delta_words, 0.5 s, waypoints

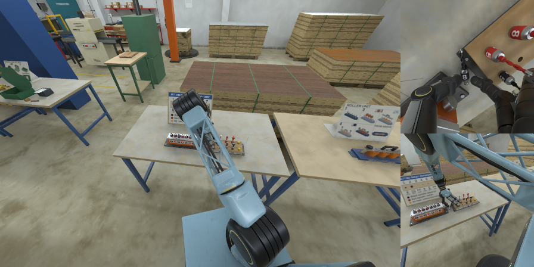R 50 870 764, 8 95 -29, 65 -27 -71, 16, tips 0 -22 175, 30 121 161, 0 17 176, -30 121 160. Camera 908, 0 71 71, 100 0 0

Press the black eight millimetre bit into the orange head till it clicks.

R down 4 tipaway 0 open 7t500498501i500504496m500505502r500503497
